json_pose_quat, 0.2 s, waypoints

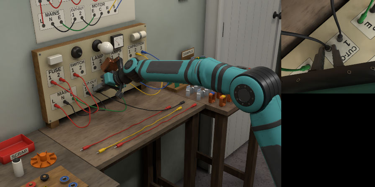R 1005 -385 108, 85 -3 -52, 34 80 50, 19. Base. Camera 294 852 723, 34 -84 -41, -93 -37 -3
{"arm": {"position": [1.005, -0.385, 0.108], "rotation": [0.467, 0.286, 0.825, 0.142], "gripper": 0.019}, "base": [0.000, 0.000, 0.000]}

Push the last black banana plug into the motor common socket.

{"arm": {"position": [0.983, -0.383, 0.118], "rotation": [0.469, 0.286, 0.823, 0.141]}}
